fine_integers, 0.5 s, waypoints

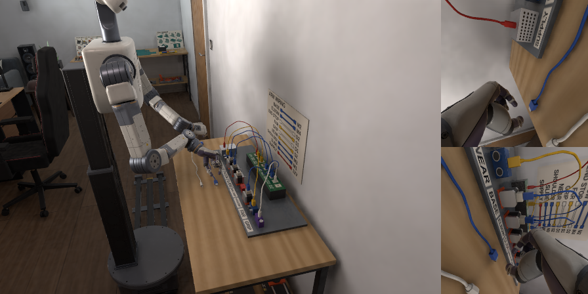R 423 -161 61, 5 -71 -70, 100 4 3, 12, tips 15 27 124, 15 66 125, 6 43 74, -10 40 66, -22 39 59. L 416 262 59, 4 71 -71, -100 3 -3, 12, tips 16 -28 124, 16 -66 125, 6 -44 74, -10 -40 66, -22 -39 59. Base. Camera 213 -1327 850, 18 86 -48, 97 -22 -4
42262,-16093,6117,17168,17731,-6875,1246,1493,2742,12422,1528,6641,12521,625,4336,7424,-970,3997,6579,-2150,3888,5949,41632,26224,5893,-17335,17589,6858,1168,1553,-2814,12438,1558,-6597,12543,614,-4367,7398,-975,-4048,6574,-2168,-3885,5918,0,0,0

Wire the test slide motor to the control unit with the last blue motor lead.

42271,-15565,4378,17379,17618,-6895,762,1493,3242,12322,1528,6241,12421,625,4335,7324,-977,4074,6509,-2151,3888,5849,42123,25721,4459,-17146,17730,6779,1180,1572,-2823,12445,1624,-6550,12540,604,-4380,7415,-976,-4051,6589,-2074,-3862,5938,0,-2,0
